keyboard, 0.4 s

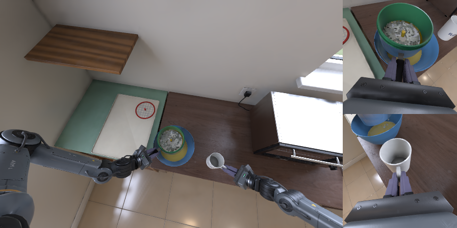R 304 801 62, -55 71 45, 63 0 78, 10. L -91 779 149, 59 66 46, 61 0 -79, 21. Base. Camera 908, 0 89 45, 100 0 0

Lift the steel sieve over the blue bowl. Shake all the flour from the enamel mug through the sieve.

R> x10 L> x21
